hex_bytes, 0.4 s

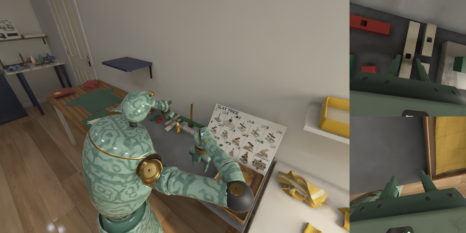R 124 687 564, 0 100 0, 75 0 -66, 59. L -32 766 1127, 32 87 37, 76 -1 -65, 36. Base. Camera 789, -1 55 84, 100 1 0

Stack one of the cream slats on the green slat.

8008008008008008007607F2801827800800800AB1800800800
